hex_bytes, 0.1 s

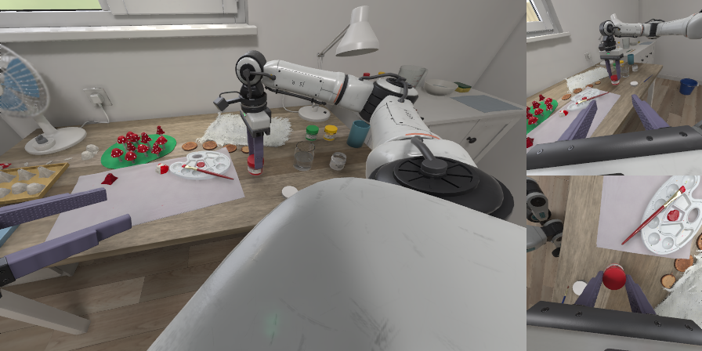R -24 374 482, 1 100 0, -33 0 94, 51. L -255 255 194, 57 37 74, 79 1 -61, 82. Camera 468, 0 68 73, 100 0 0

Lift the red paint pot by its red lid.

8947917EF800800800ACD7BC83991285A82C7DE5B9
